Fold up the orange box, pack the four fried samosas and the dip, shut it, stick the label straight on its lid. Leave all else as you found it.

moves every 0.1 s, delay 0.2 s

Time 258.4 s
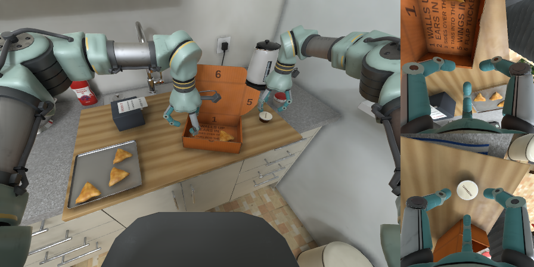C547 R569603386500600500502500400070t500457647i537521647m463521647e584533317 L484597349500600501548500412048t500533633i528484634m472484633e422532321 E500547

L434502483500494501500
L434502483500495500500
L434501483499496500500
L435501484
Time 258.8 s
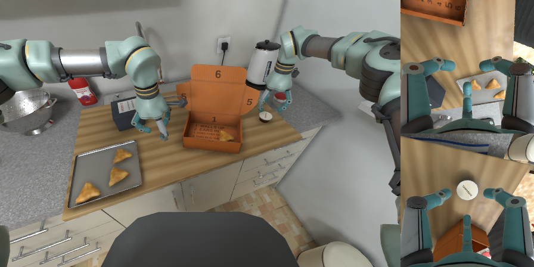C547 R569603386500600500502500400070t500457647i537521647m463521647e584533317 L460598344500600501554501416048t500533633i528484634m472484633e400532312 E500547

L438504484
L444507485500499501500
L458515489
L473521493
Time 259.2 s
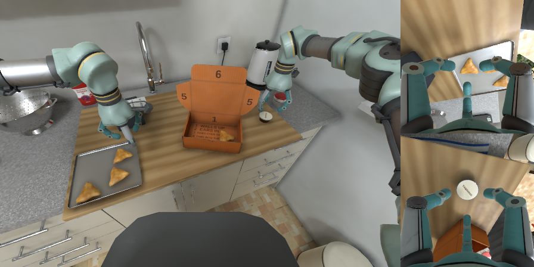C547 R569603386500600500502500400070t500457647i537521647m463521647e584533317 L436599338500600500557500418048t500533633i528484634m472484633e381534299 E500547

L487518496
hold
L500501499
hold
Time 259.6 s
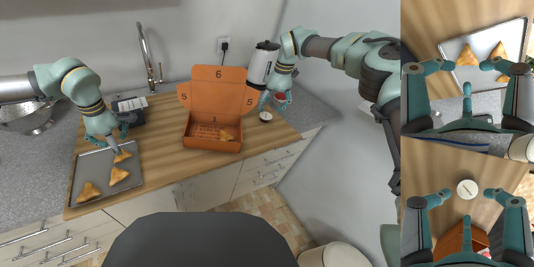C547 R569603386500600500502500400070t500457647i537521647m463521647e584533317 L427606336500600500557500418048t500533633i528484634m472484633e373538291 E500547

hold
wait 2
L502499499
hold
hold
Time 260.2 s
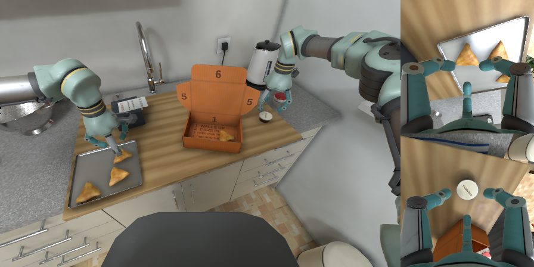C547 R569603386500600500502500400070t500457647i537521647m463521647e584533317 L426606336500600500557500418048t500533633i528484634m472484633e373538291 E500547

L501498499
L501498499
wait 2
L500515499
L499531500
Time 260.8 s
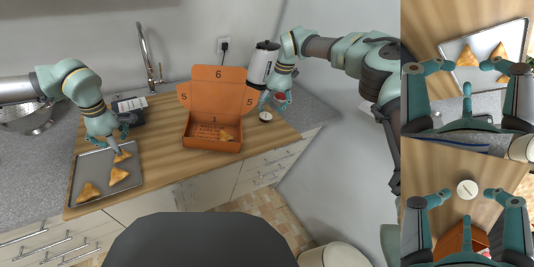C547 R569603386500600500502500400070t500457647i537521647m463521647e584533317 L427606336500600500557500418048t500533633i528484634m472484633e373538292 E500547

L498539499
L499534499
L500525499
L501516499
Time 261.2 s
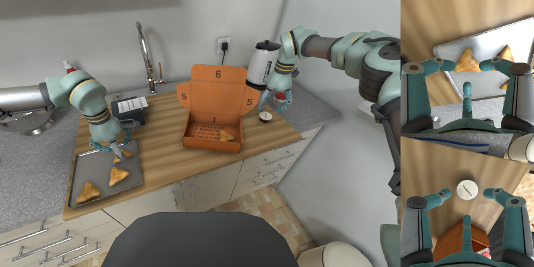C547 R569603386500600500502500400070t500457647i537521647m463521647e584533317 L426615336499600500557500418048t500533633i528484634m472484633e373543293 E500547

L501508499
hold
hold
hold
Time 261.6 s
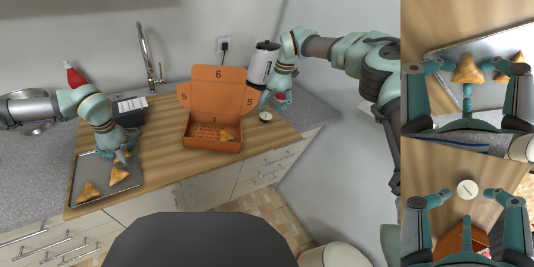C547 R569603386500600500502500400070t500457647i537521647m463521647e584533317 L426622337500600500557501418048t500532633i527484633m472484633e373546293 E500547

Li501500500
L500501498t500496500i497502500m504502500
Lt500495500i495503500
Lm504502500
L500501498i496502500m504502500
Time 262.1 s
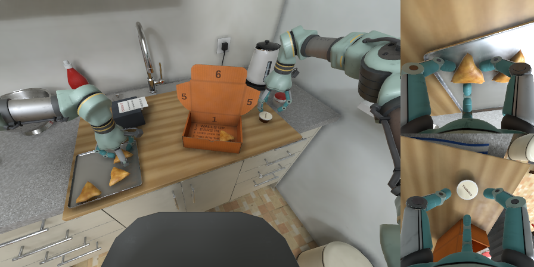C547 R569603386500600500502500400070t500457647i537521647m463521647e584533317 L426622337500600501557501418047t500532633i527484633m472484633e373546293 E500547

Lt500494500i496502500m504502500
Lt500498500i499501500m501501500
Lt500496499i496502498m503502498
Lt500496498i494504497m505503497
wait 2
L500496499i495503498
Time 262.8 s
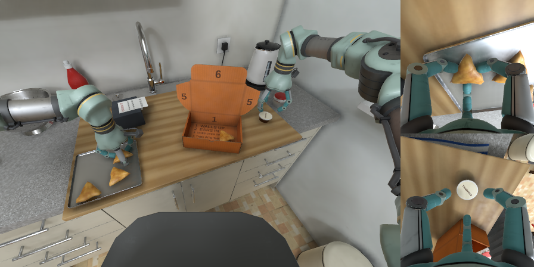C547 R569603386500600500502500400070t500457647i537521647m463521647e584533317 L426622337500600500557501418036t500526632i522487632m477486632e373547293 E500547

L500490498
L500474499
L500458499500497500500
L502451499500486500500
L505454499500473500500
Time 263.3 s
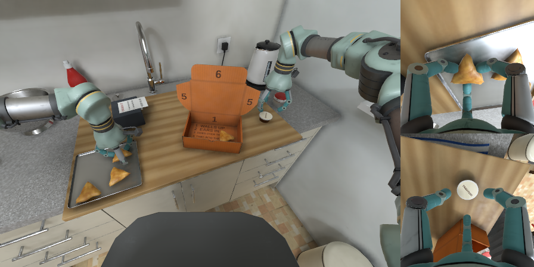C547 R569603386500600500502500400070t500457647i537521647m463521647e584533317 L426619336500600500557500418036t500526632i522487632m477486632e373545293 E500547

L512462502500462500500
L520469506500457500500
L527479510500455500500
L532487512500455500500
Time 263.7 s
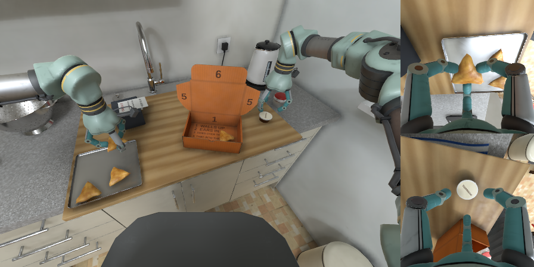C547 R569603386500600500502500400070t500457647i537521647m463521647e584533317 L428603337500600500578500437036t500526632i522487632m477486632e373538292 E500547

L535494512500455500500
L536496511501455500500
L535497511501454500500
L535497511501454499500
